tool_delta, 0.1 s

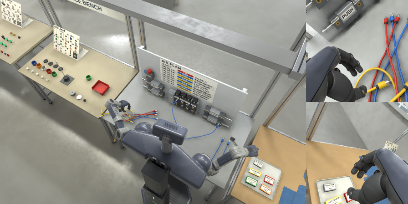R 601 1597 585, 26 96 10, 92 -28 28, 27, tips 15 26 125, 24 68 126, 6 68 125, -10 40 66, -22 39 60. L -350 1820 1099, 10 99 -7, -72 3 -70, 27, tips 15 -26 124, 24 -68 125, 6 -68 125, -10 -40 66, -21 -39 59. Base. Camera 2748, -5 84 54, 100 6 0

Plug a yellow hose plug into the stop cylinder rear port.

R500500500t500500500i500500500m500500500r500500499l501500499 L504501506500500501499t500498500i500502500m500503500r500500500l500500500 B500500500
